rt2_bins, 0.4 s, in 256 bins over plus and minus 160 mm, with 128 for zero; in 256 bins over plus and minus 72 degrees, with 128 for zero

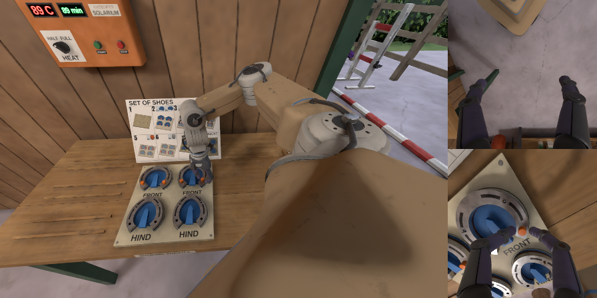R 357 -349 52, 0 0 -100, -100 -3 0, 22, tips 0 -19 146, 0 19 147. L 307 313 97, 0 0 -100, -63 77 0, 126, tips 0 74 147, 0 -73 147. Base. Head -56 44. Camera 65 -68 612, 40 -60 -70, -83 -56 0

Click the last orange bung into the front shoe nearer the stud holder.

0 127 128 139 128 128 128 210 128 128 128 128 128 128 128 128 128 128 128 128 0 128 128 128 128 128 128 128 128 128 128 128
